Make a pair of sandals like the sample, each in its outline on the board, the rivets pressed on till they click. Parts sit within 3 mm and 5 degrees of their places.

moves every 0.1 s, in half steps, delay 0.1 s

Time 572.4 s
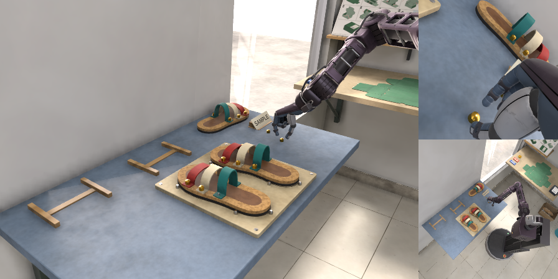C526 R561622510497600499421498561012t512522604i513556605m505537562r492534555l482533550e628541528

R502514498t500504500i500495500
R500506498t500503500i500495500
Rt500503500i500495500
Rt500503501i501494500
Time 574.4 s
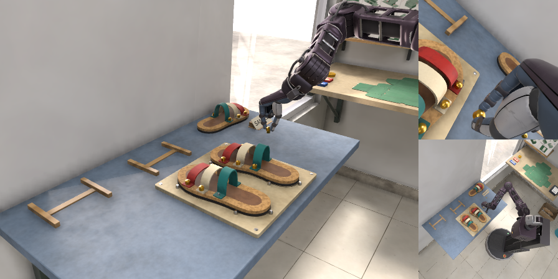C526 R540600474498600500423499564002t512527605i513548606m505537557r492535551l482534546e591529512

R439492394500502500500e396428379
R441504390500502500500e414468383
R441514394500502500500e426494381
R443526396500502500500e438508384
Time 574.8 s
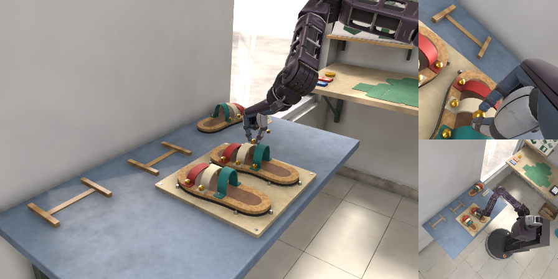C526 R527601452498600500424499565002t512527605i513548606m505537557r492535551l482534546e572520487

R452538411e453526401
R465548432e469544432
R479548457498500502500e481554461
R491540479
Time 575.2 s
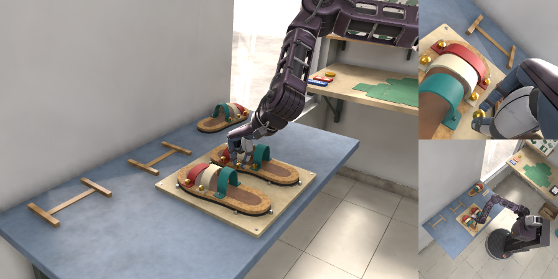C526 R519610438498600500425499566002t512527605i513548606m505537557r492535551l482534546e565528471

R497528492
hold
hold
hold
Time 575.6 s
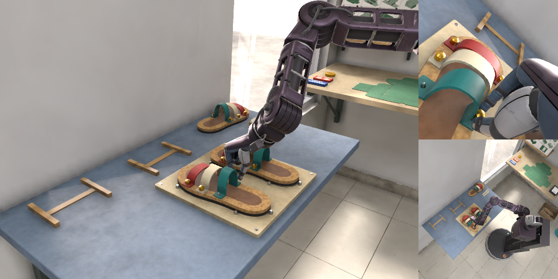C526 R518613437498600500425499566002t512527605i513548606m505537557r492535551l482534546e564531470

hold
hold
hold
R504498498
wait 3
R502500500
R500500500502502500500
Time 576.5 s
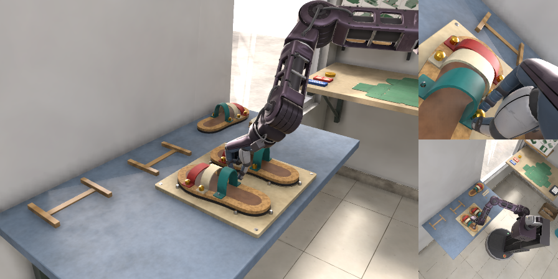C526 R518613437498600500425499566002t512527605i513548606m505537557r492535551l482534546e564531471

R500502498
R500506498
R502508498
R502508498
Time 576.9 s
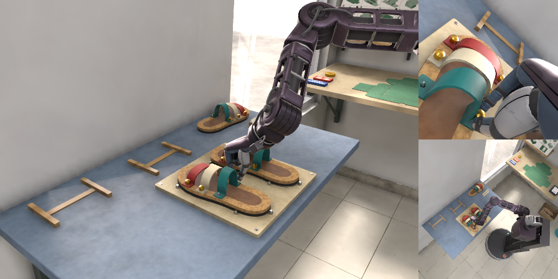C526 R518614437498600500425498566002t512527605i513548606m505537557r492535551l482534546e564532470

R502508498
R502508498
hold
R502502500
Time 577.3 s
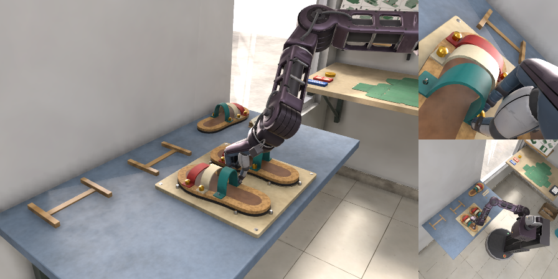C526 R518616437498600500425498566002t513527605i513548606m505537557r492535551l482534546e564533470

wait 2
Rt501505499i501496499
Rt500502500i500499500
Rt500499500i500501500
Rt500497500i500503500
Rt500496500i499504500
hold
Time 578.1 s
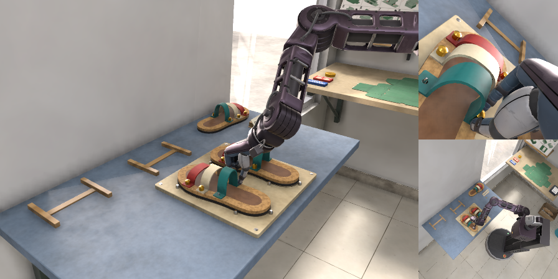C526 R518616437498600500425498566005t513525605i513549606m506537557r492535551l482534546e564534470

Rt500501500i499504500m500500502r500500502l500500501
Ri500502499m500499503r500499502
Rr500499503l500500501
Rm500500502l500500501
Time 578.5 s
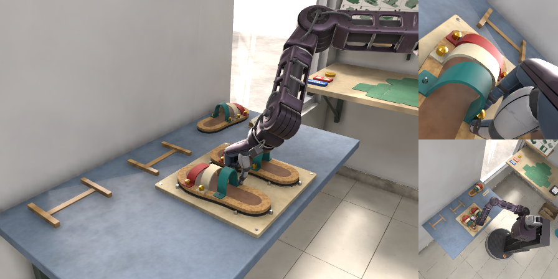C526 R518617437498600500425498566007t513525605i513553606m506536560r492534553l482534547e564534470

R502496498m500500502r500500502l500500501
R502488496502500500500l501499502
R504480496502500498500m500500501r500500501l501499502
R504482496502500498500
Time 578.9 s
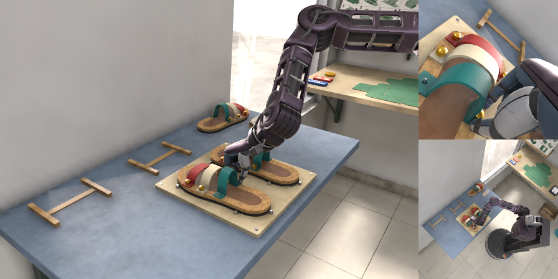C526 R518615437498600501425498566007t513525605i513553605m506536562r492534555l482533549e564532470

hold
hold
Rt499507499i500496500
hold
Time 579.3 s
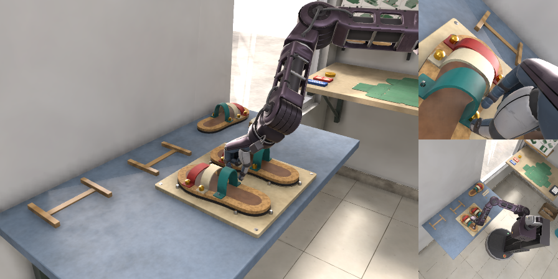C526 R518614437499600501425498566005t513526605i513553605m506536562r492534555l482533550e564532470

Rt500506500i501495500
Rt500504500i500495500
Rt500504500i500495500
Rt500505500i500495500
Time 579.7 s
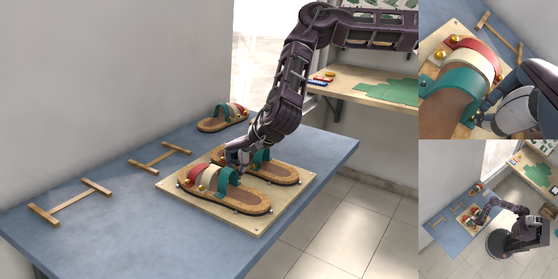C526 R518614437499600501425498566000t512533605i513547606m506536562r492534555l482533550e564532470

R502500498t500501500
R502504498t501510496i502489496m500500499r500500499l500500499
R502508498t503522490i505477489m500500498r500500498l500500498
R502516498t505533481i507468479m500500497r500500497
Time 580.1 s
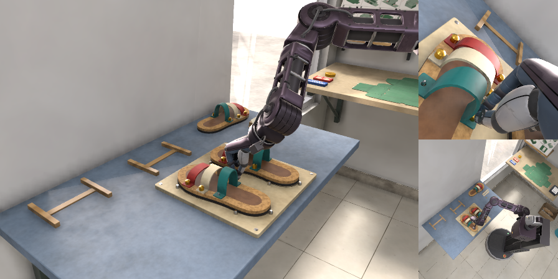C526 R518614437499600501425498566000t512536604i514543605m506536561r492534554l482533549e564532469

R502524498m500500497l500500498
R500530500t505527486i506473485m500500497r500500498l501500498
R500536500t503522490i504478489m500500497r500500498
R500536500t503516494i503484493r500500498l500501498
